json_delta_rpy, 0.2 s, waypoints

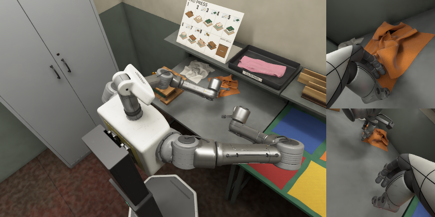R 600 -155 893, 1 0 -100, 86 50 0, 31, tips 15 27 134, 26 74 135, 7 74 135, -11 44 71. L 777 118 799, -1 0 -100, -82 -58 0, 31, tips 15 -27 134, 26 -74 135, 7 -74 135, -11 -43 71. Base. Camera -182 -551 2050, 37 53 -76, 71 -69 -14

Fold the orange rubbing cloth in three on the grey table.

{"right": {"position": {"x": 0.2, "y": -0.1, "z": -0.1}, "grip": 0.30, "thumb": {"thumb_x": -0.2, "thumb_y": -0.1, "thumb_z": 0.0}, "index": {"index_x": 0.0, "index_y": 0.0, "index_z": 0.1}, "middle": {"middle_x": 0.0, "middle_y": 0.7, "middle_z": 0.1}, "ring": {"ring_x": 0.0, "ring_y": -0.7, "ring_z": 0.1}}, "left": {"position": {"x": -0.2, "y": -0.3, "z": -4.5}, "rotation": {"roll": 0.0, "pitch": -0.2, "yaw": 0.0}, "thumb": {"thumb_x": -0.1, "thumb_y": -0.6, "thumb_z": 0.0}, "middle": {"middle_x": 0.0, "middle_y": 0.6, "middle_z": 0.0}, "ring": {"ring_x": 0.0, "ring_y": 0.0, "ring_z": 0.1}}, "base": {"forward": -0.1, "left": 0.2, "turn_left": 0.0}}
